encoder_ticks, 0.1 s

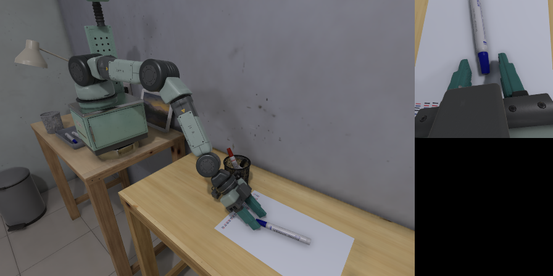R joints -17 85 -12 63 -26 -18 34, 727 122 21, 72 20 -66, 27 -96 -1, 44. Camera 997 -316 548, -66 60 -44, 69 73 -4
1851,3011,1907,2765,1756,1838,2441,44

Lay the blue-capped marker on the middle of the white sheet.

1851,3011,1907,2765,1756,1838,2440,44
